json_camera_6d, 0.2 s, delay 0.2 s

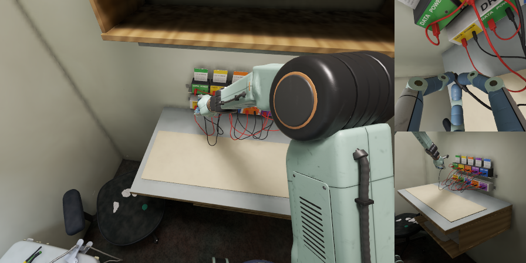R 15 -111 781, -32 -5 95, 29 95 15, 11, tips 0 -19 147, 10 -1 143, -11 -1 143. Base. Head 8 50. Camera 1555, 0 -64 -77
{"arm": {"position": [0.015, -0.111, 0.781], "rotation": [0.901, -0.322, 0.290, 0.290, 0.945, 0.148], "gripper": 0.011, "thumb": [0.000, -0.019, 0.147], "index": [0.010, -0.001, 0.143], "middle": [-0.011, -0.001, 0.143]}, "base": [0.000, 0.000, 0.000], "head": [0.141, 0.871]}

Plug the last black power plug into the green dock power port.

{"arm": {"position": [0.020, -0.144, 0.803], "rotation": [0.991, -0.101, 0.087, 0.092, 0.990, 0.106], "gripper": 0.009, "thumb": [0.000, -0.019, 0.147], "index": [-0.009, -0.003, 0.132], "middle": [0.008, -0.003, 0.132]}, "base": [0.000, 0.000, 0.000], "head": [0.141, 0.872]}
